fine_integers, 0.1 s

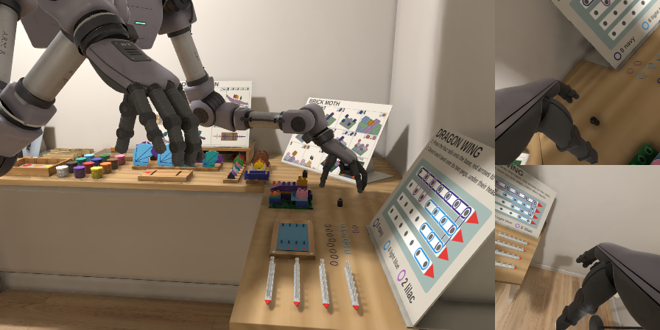R 451 -330 308, 0 0 -100, 100 0 0, 96, tips 15 -12 123, 26 105 124, 5 106 125, -16 106 122, -40 102 103. L 490 416 60, -1 1 -100, -99 -12 1, 96, tips 15 9 124, 26 -102 125, 5 -104 125, -11 -40 66, -27 -38 59. Base. Camera 797 -720 414, -46 85 -25, 88 48 -1
45055,-33018,30752,22176,22195,27,9600,1501,-1208,12305,2592,10547,12442,500,10636,12531,-1610,10622,12173,-3973,10204,10317,49016,41619,5976,-23445,20865,239,9600,1464,926,12361,2561,-10236,12503,500,-10448,12532,-1132,-4028,6604,-2707,-3770,5931,0,0,0

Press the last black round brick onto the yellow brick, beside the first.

45055,-33017,30753,22176,22195,27,9600,1499,-1201,12307,2591,10539,12445,500,10631,12533,-1610,10615,12175,-3972,10200,10320,49028,41456,6026,-23354,20968,237,7873,1469,-237,12405,2461,-9181,12547,500,-9388,12531,-1145,-4054,6533,-2729,-3748,5879,-10,1,0
